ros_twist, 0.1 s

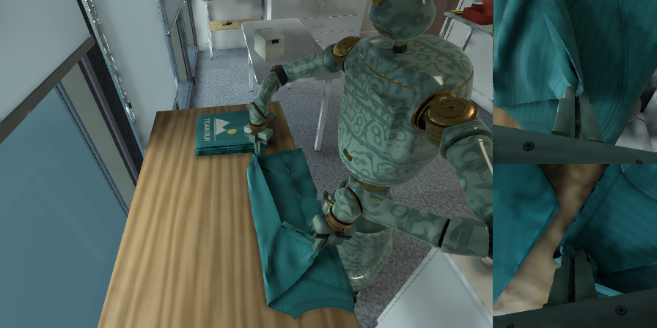R 446 -202 847, 0 0 -100, -62 78 0, 3. L 415 303 871, 30 -4 -95, -94 14 -30, 3. Base. Camera 705 680 1617, -16 -72 -68, -96 26 -4

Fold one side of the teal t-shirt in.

right_twist: {linear: {x: -0.016, y: 0.001, z: -0.014}, angular: {x: 0.00, y: -0.01, z: -0.67}}
right_gripper: {position: 0.005}
left_twist: {linear: {x: -0.029, y: 0.006, z: -0.026}, angular: {x: -0.12, y: -0.09, z: -0.01}}
left_gripper: {position: 0.005}
cmd_vel: {linear: {x: 0.000, y: 0.000}, angular: {z: 0.00}}
